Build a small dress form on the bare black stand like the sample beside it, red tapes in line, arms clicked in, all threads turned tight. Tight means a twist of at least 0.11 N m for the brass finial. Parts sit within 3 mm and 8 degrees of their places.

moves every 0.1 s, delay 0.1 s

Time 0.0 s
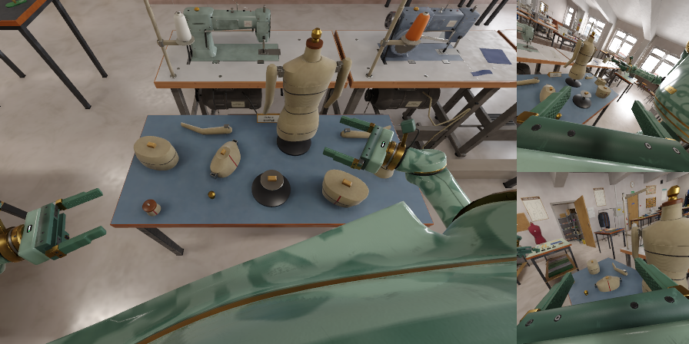C558 R548616349414508551551498586110e601599250 L416618296586507550550475417110e382583204 E479559

hold
E510491
E533469
E560445
E574432
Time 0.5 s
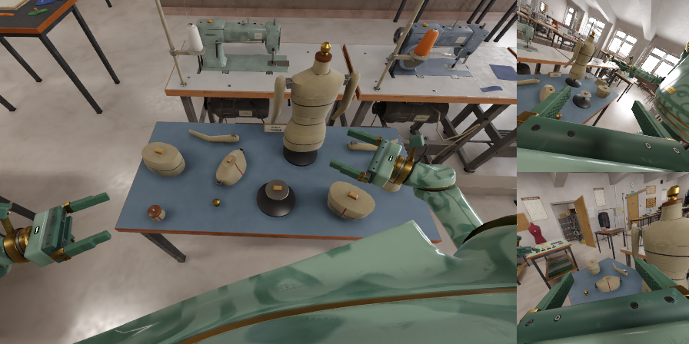C553 R560618342420508559559498580110e602601237 L423619303591507540541475412110e379585215 E485553

E565440
hold
hold
hold
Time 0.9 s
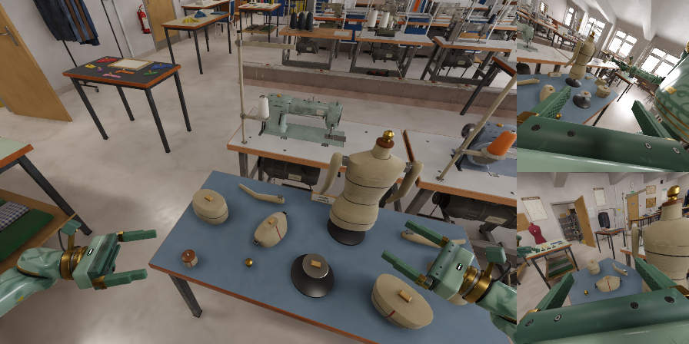C541 R583622323435508575575498566110e601605213 L440623315598507519520475405110e379589240 E498542

hold
hold
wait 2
R501501502498501499500 L505510507500501504500
R503502505495502497500 L509522515500502509491
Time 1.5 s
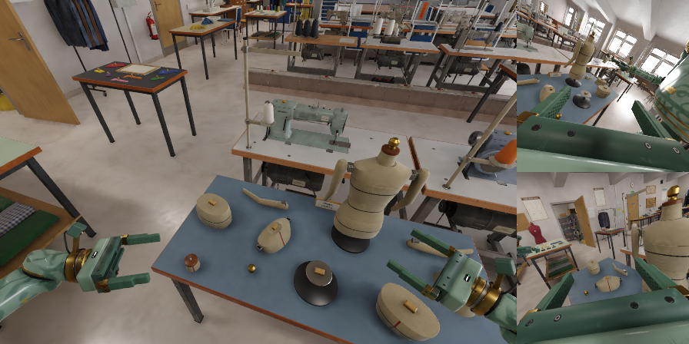C541 R584622323436509576576498565110e601605212 L442625317598509518520475405110e380590242 E498541

R505504507492503496500 L512531522499502514500
R506506508491504495500 L512536525499503517492
R506506508491504495500 L509536525500504518500
R505504507491504495500 L506534524500504519492
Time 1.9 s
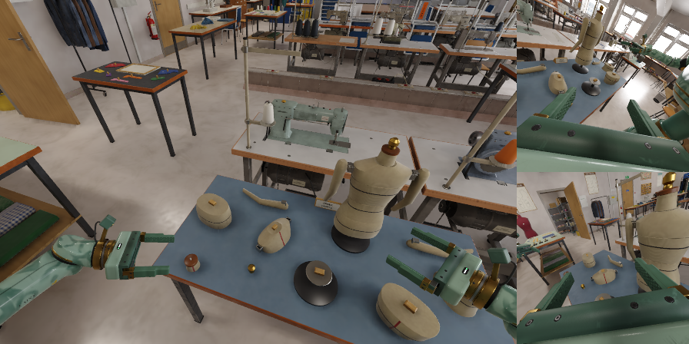C541 R586624326441522577579500561110e606602213 L446640327594530513520479404093e386592254 E498541

R505504506491504495500 L502530522500504519500
R505504506491504495500 L500528520500504519492
R505504505491504496500 L497526518501505519500
R504504505491504496500 L494523517501505519493
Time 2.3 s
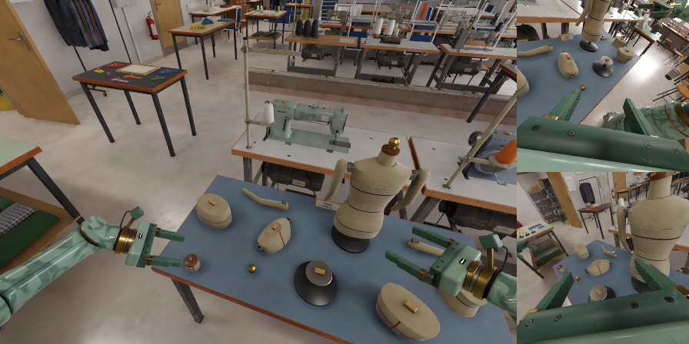C541 R588626329447536577583503556110e613596215 L447652335584554507518484403077e392591267 E498541

R505503504491504495500 L490520516501505519500
R504503504491504495500 L488518515501505519493
R504503503492503496500 L486515514501505519500
R504503503492503496500 L483513513501505519493
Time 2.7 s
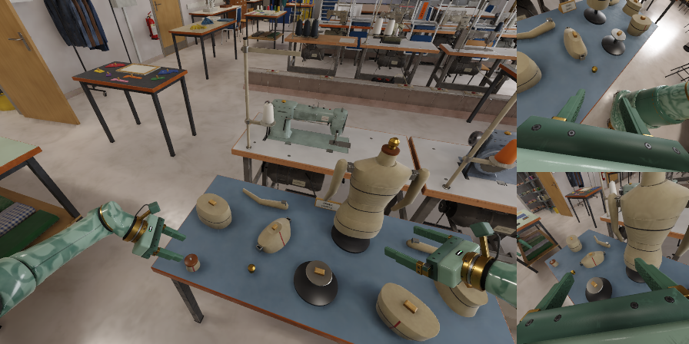C541 R590628331454549574586504551110e620591218 L442660342567575502514490401063e397587276 E498541

R504502502492503496500 L481511511501506518500
R503502502492503496500 L479509510501506518493
R503502502492503496500 L478507509501506518500
R504501501492503496500 L476505509502505518494
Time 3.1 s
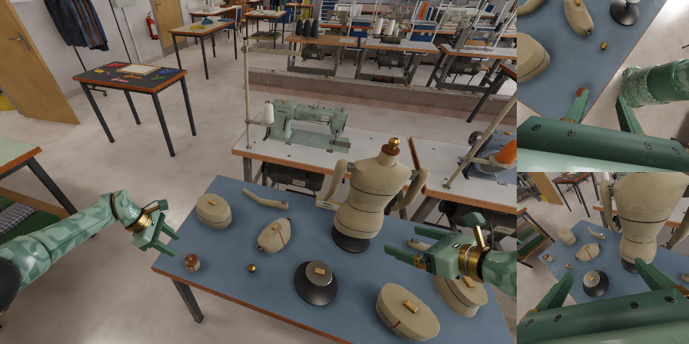C541 R592629332461560570589504546110e623587222 L433664346545589498507494400049e401583283 E498541

R503501501493503496500 L475503508502506518500
R503501501493503496500 L473502507502506518500
R503501501493503496500 L471500507502506518500
R504501500493503496500 L469499506502506518500
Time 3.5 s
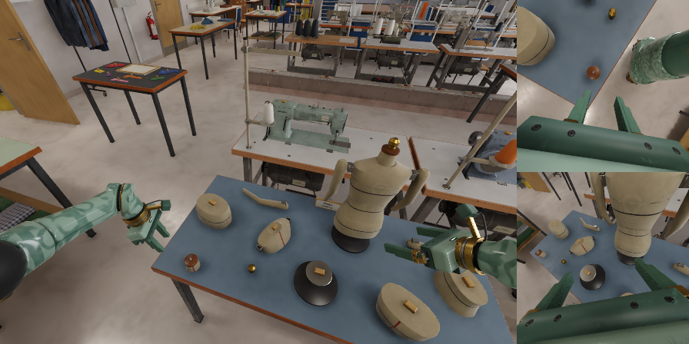C541 R593629333468569564591504542110e626584226 L421665349520598498499498400043e402579286 E498541

R503501500493503496500 L468497505502506518500
R503501499493503496500 L467496504503506518500
R503500499493503496500 L465494504503506518500
R502500499493503496500 L465493503503506518500
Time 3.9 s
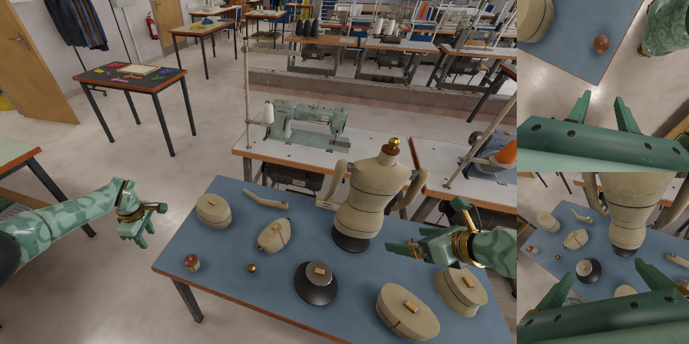C541 R595630332475577558593502537110e628581231 L408664351494600501490500401043e401575287 E498541

R502500500493502497500 L463491503503505518500
R503500499493502497500 L463490502503505518500
R503500498494503497500 L463489502503505518500
R502500498494503497500 L464489501502505517500
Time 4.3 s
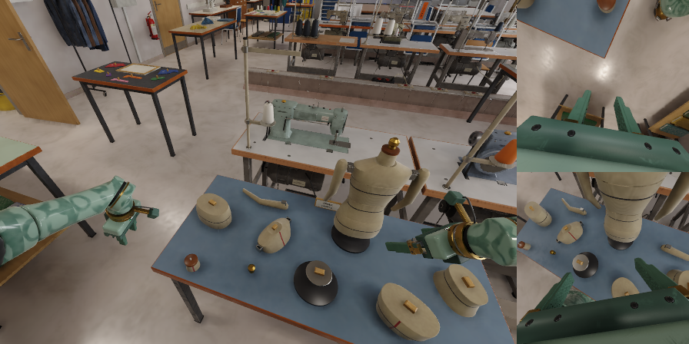C541 R596630332481583552594501533110e629579235 L392660353469595507482501402043e397572287 E498541

R502499499495502497500 L471490501502505513500
R501499499497501498500 L479493500502503509500
L489496500501501505500
hold
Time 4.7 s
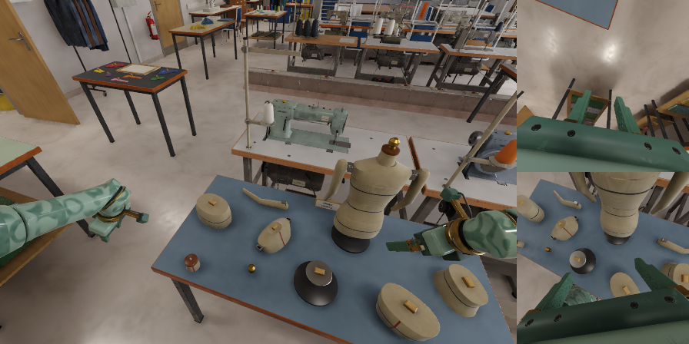C541 R596630332484586548595500531110e630577238 L382657353456589511477500403043e395570286 E498541

hold
hold
B501500498
B505498492
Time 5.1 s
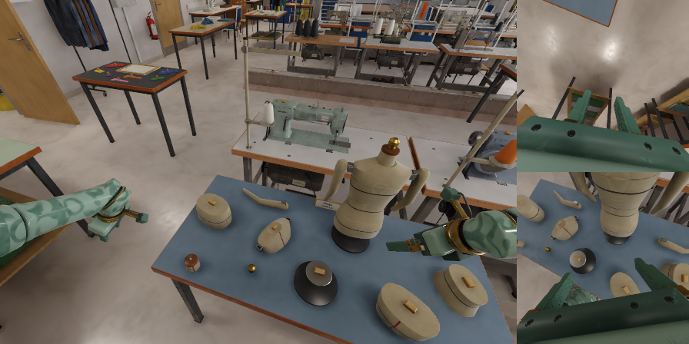C541 R596630332484586548595500531110e630577238 L382657353456589510477500403043e395570286 E498541

R501500500499500500500 B510496483
B515494474
B520491465
B524490459
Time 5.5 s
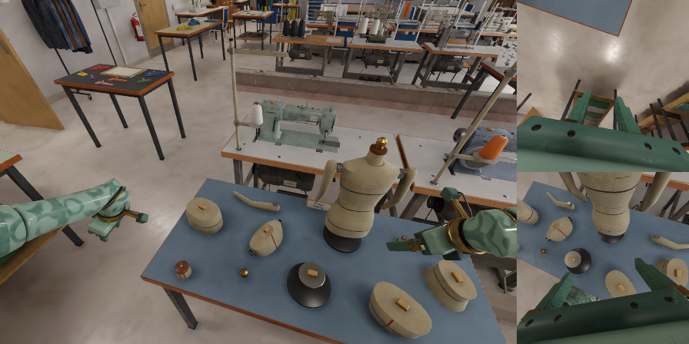C541 R597630332484587547595500531110e630577238 L383657353456589511477500403043e395570287 E498541

B526489455
B527488452
B528487451
B528488452
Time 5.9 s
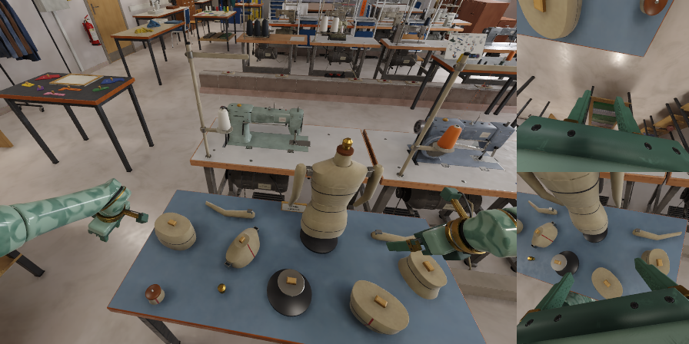C541 R597630332484587547595500531110e630577238 L383657353456589510477500403043e395570286 E498541

R500500500 B526489454
B524490459
B520491466
B515493473
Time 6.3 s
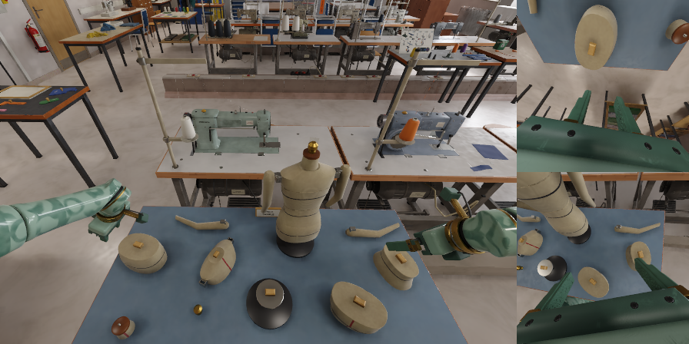C541 R596630332484587547595500531110e630577238 L382657353456589510477500403043e395570286 E498541

B510496482
B505498491
hold
hold
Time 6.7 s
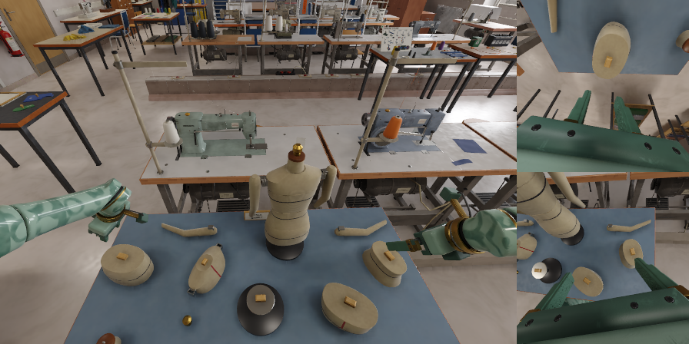C541 R596630332484587547595500531110e630577238 L382657353456589510477500403043e395570286 E498541

L500499499
hold
hold
hold
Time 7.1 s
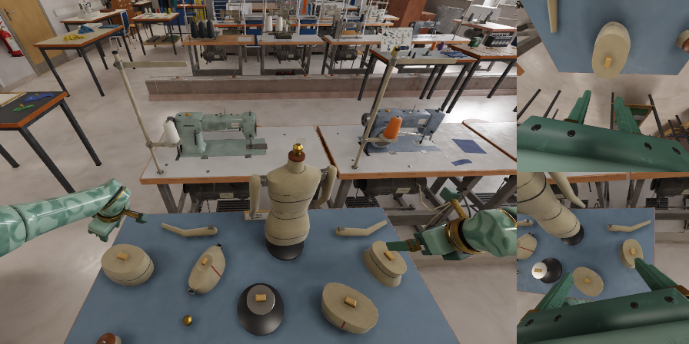C541 R596630332484587547595500531110e630577238 L382657353456589510477500403043e395570286 E498541

hold
R500501499 L500501499
R500506500e503500502 L500506500e500504502
R500514500e505503504 L500514500e500510503
R500521500e505509504 L500521500e500517503
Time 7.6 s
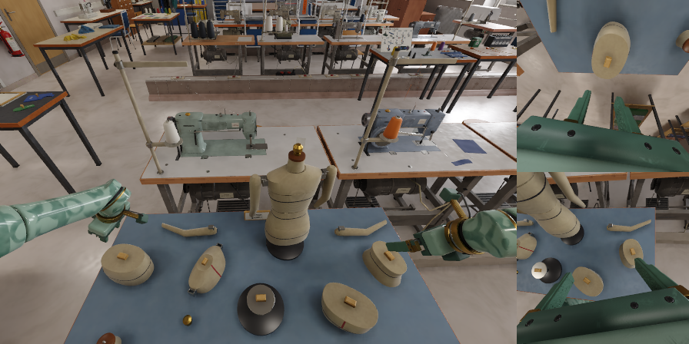C541 R596630332484587547595500531110e631576239 L382657353456589510477500403043e395570287 E498541

R500526500e503513503 L501526500e502521503
R500524499e503514503 L501524500e501520503
R500521499e503514503 L500521500e499518503
R500520499e503515503 L499520500e497518502
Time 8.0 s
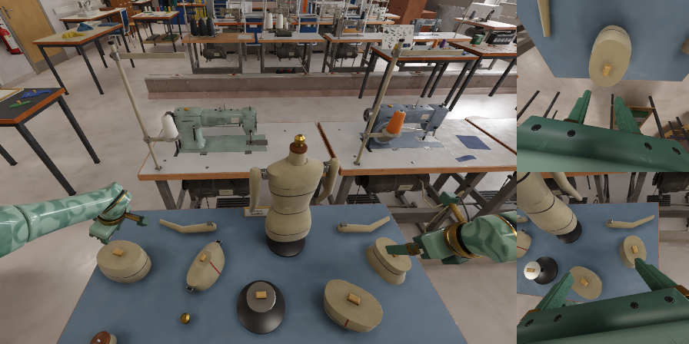C541 R596632331484587547595500531110e632573238 L383659352456589510477500403043e395570287 E498541

R499521500e502516503 L500522499e497519502
R500520500e502515503 L500521499e497518502
R500520500e503514503 L500519500e497517503
R500517499e504512503 L500516500e495516502
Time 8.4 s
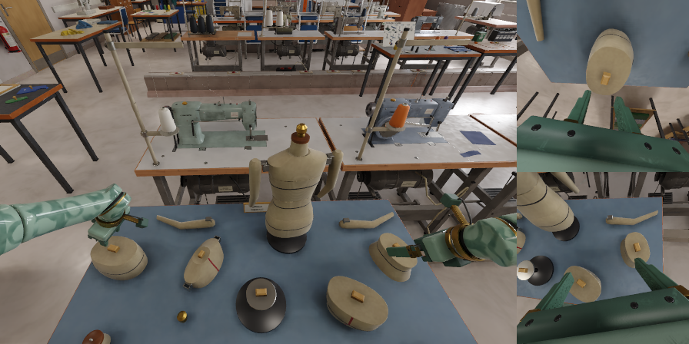C541 R597632329484587547595500531110e633571238 L383659350456589510477500403043e394569286 E498541

R500512499e504507503 L500512500e494512502
Re503501503
R500500500 L500500500
hold
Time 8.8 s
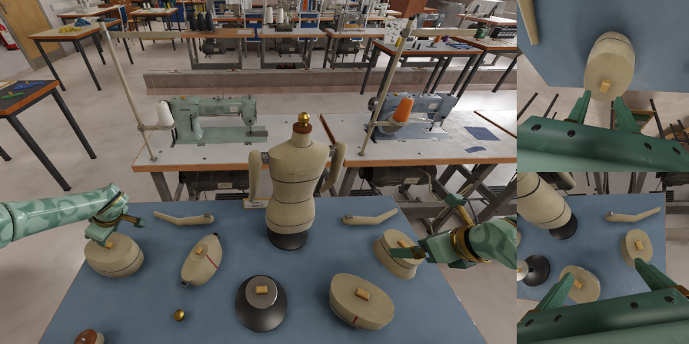C541 R597629328484587547595500531110e635566237 L383657349456589510477500403043e393565285 E498541

L500500499
hold
L499502500
L494510499
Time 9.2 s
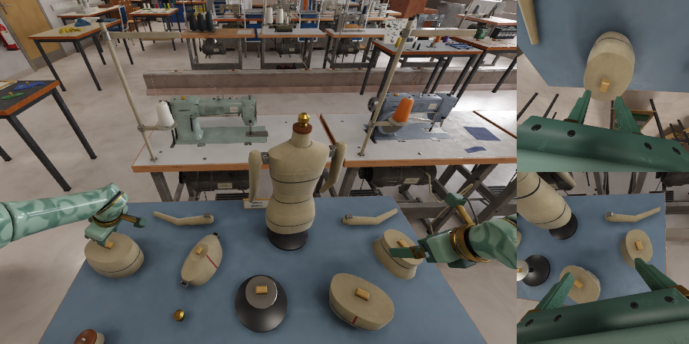C541 R596630328484587547595500531110e635566238 L383657349456589510477500403043e393566286 E498541

L490518499499501500500
L488522500
L488521502
L490519501
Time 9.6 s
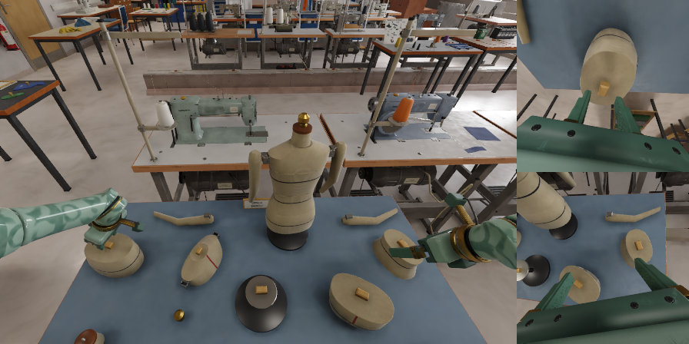C541 R596630328484587547595500531110e635566238 L378664349456589510477499403043e398572286 E498541

L493515501
L496509500
hold
hold
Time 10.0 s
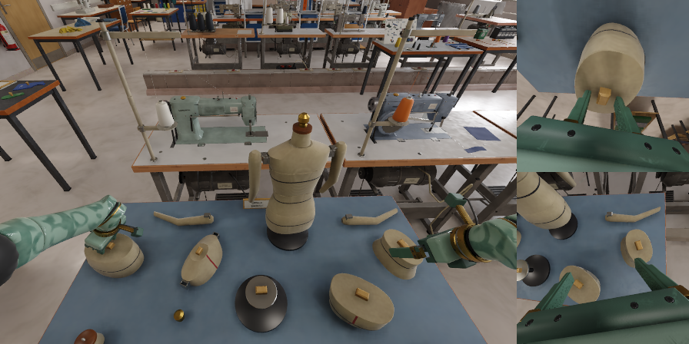C541 R596630328484587547595500531110e635566238 L376670349456589510476499403043e401576286 E498541

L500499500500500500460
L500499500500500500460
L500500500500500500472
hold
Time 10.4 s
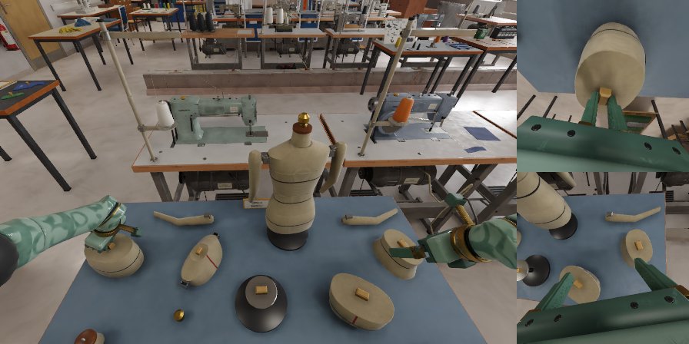C541 R596630328484587547595500531110e635566238 L376670349456589510476499403018e401576287 E498541

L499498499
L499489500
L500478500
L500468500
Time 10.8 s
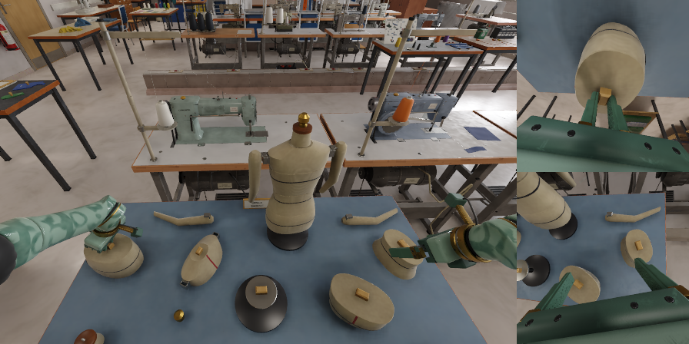C541 R597630328484587547595500531110e635566237 L376667349456589510476499403018e398573286 E498541

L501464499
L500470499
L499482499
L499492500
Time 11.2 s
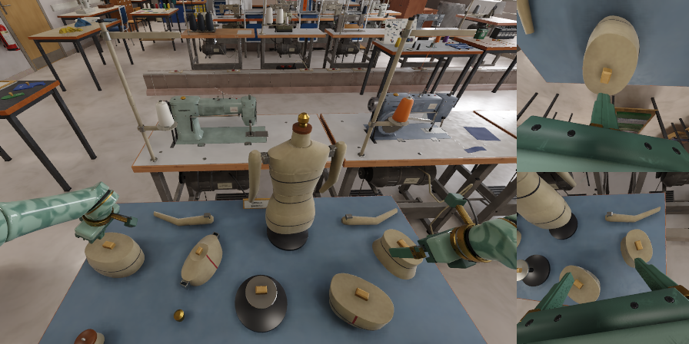C541 R596630328484587547595500531110e635566238 L376655349456589510476499403000e391564285 E498541

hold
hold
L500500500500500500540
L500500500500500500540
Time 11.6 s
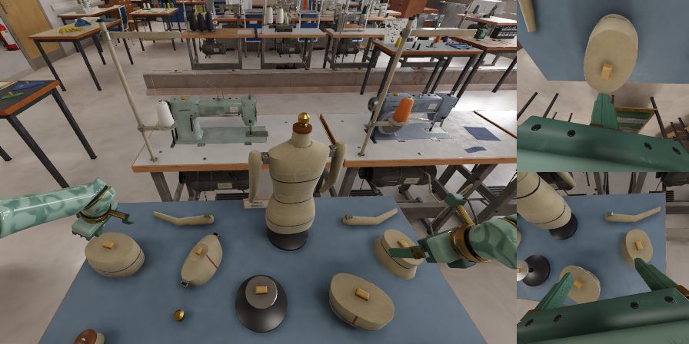C541 R596630328484587547595500531110e635566238 L376653350456589510476499403000e391564285 E498541

L500500499500500500527
L500499499
L502501499
L507508499500499501500
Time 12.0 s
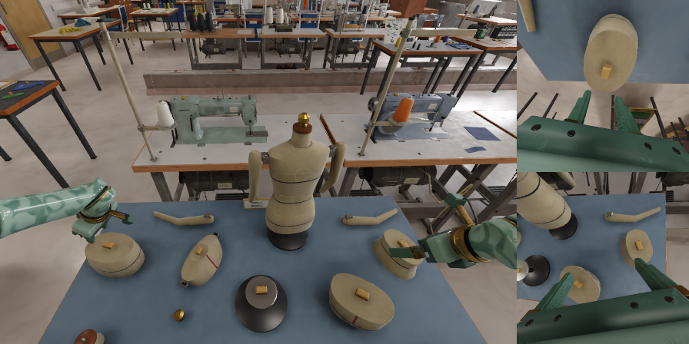C541 R596630328484587547595500531110e635566238 L376653350456589510476499403042e391564285 E498541

L511515498501499502500
L511519498501499502500
L506521498
L498521499500500501500
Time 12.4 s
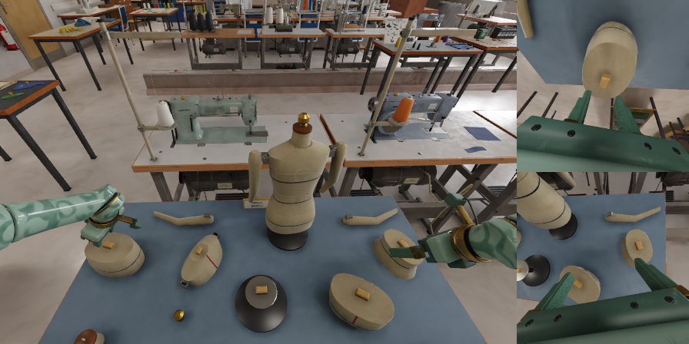C541 R596630328484587547595500531110e635566238 L380660349454588510478499403042e395569286 E498541

L492519501
L491517502
L493513501
L496507501
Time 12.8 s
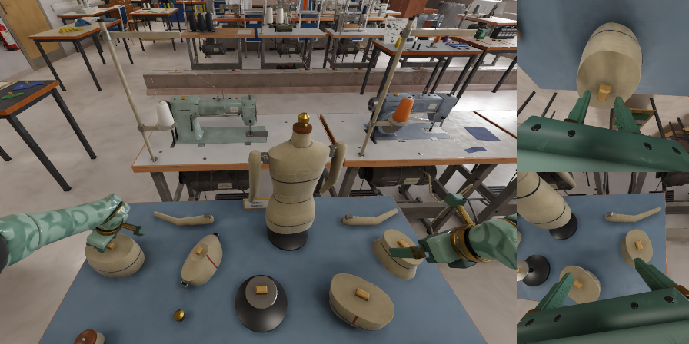C541 R596630328484587547595500531110e635566238 L377668349453588510478499402042e401575287 E498541

hold
hold
L500499499500500500460
L500499499500500500460
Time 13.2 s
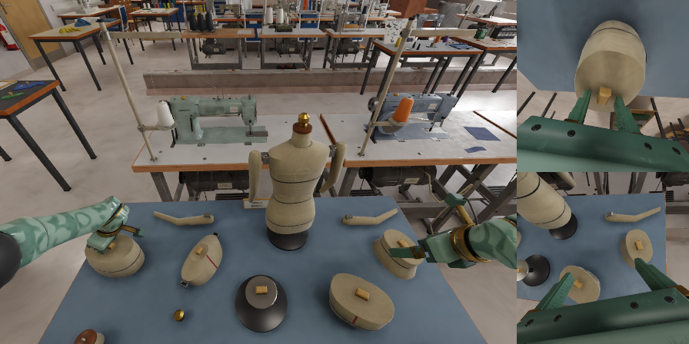C541 R596630328484587547595500531110e635566238 L376669349453588510478499403042e402576287 E498541

L500499500500500500469
hold
L500497500
L500488500
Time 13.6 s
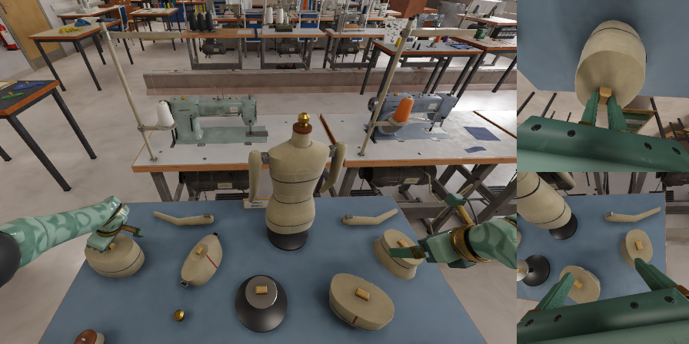C541 R596630328484587547595500531110e635566238 L376669349453588510478499403018e402576287 E498541

L500477500
L500468500
L500464499
L500469500
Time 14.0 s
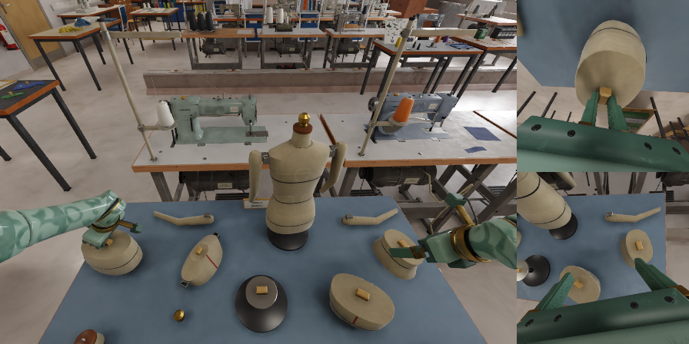C541 R597630328484587547595500531110e635566238 L376660349453588510477499403018e394567286 E498541

L500479500
L500489500
hold
hold
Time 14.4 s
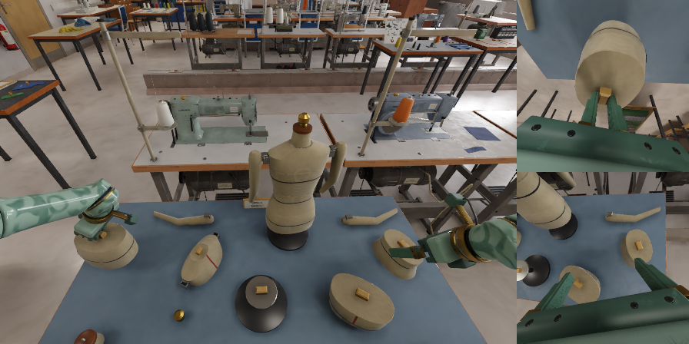C541 R597630328484587547595500531110e635566238 L376653349453588510478499403018e391563285 E498541

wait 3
L501497500
hold
hold
L502495496501495500500
